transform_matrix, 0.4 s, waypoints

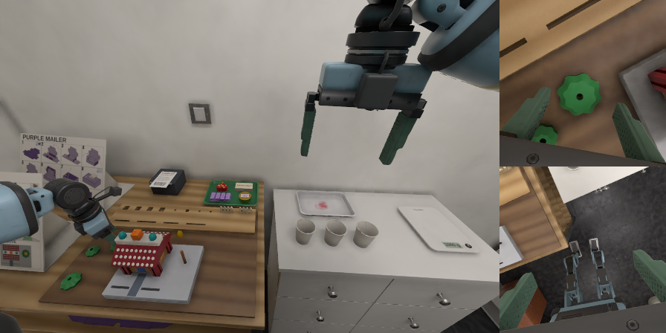R 426 -72 441, 0 0 -100, 0 -100 0, 110. L 424 529 62, 14 -10 -98, -54 -84 1, 72. Base. Camera 141 19 580, 82 18 -54, 21 -98 0
right matrix: 1.000 -0.002 0.001 0.426 -0.002 -1.000 0.001 -0.072 0.001 -0.001 -1.000 0.441; gripper: 0.110
left matrix: 0.830 -0.538 0.145 0.424 -0.529 -0.843 -0.098 0.529 0.175 0.005 -0.985 0.062; gripper: 0.072
base: 0.000 0.000 0.000

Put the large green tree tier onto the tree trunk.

right matrix: 1.000 -0.002 0.001 0.426 -0.002 -1.000 0.001 -0.073 0.001 -0.001 -1.000 0.441
left matrix: 0.831 -0.536 0.149 0.426 -0.527 -0.844 -0.097 0.531 0.178 0.002 -0.984 0.025
